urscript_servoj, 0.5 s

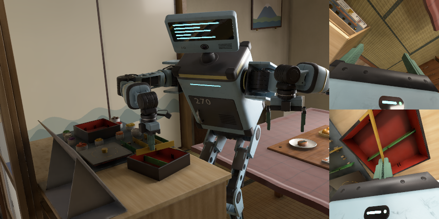R joints 124 16 -94 80 -87 87 -88, 565 -54 91, -1 0 -100, 47 88 -1, 3. L joints 140 92 -90 125 -80 105 -132, 355 446 188, 0 0 -100, -25 97 0, 110. Torso joints 335. Base. Camera 1585 785 613, -78 -57 -26, -58 81 -6
servoj([2.1584, 0.2817, -1.6363, 1.3948, -1.5221, 1.5261, -1.5382]) # right
rq_move(249) # right
servoj([2.4470, 1.6087, -1.5770, 2.1812, -1.4040, 1.8321, -2.2974]) # left
rq_move(0) # left
set_torso([0.335])
set_base([0.000, 0.000, 0.0000])

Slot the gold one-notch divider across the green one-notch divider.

servoj([2.1502, 0.2137, -1.6310, 1.3028, -1.5262, 1.5247, -1.6920]) # right
rq_move(255) # right
set_base([0.000, 0.000, -0.0002])
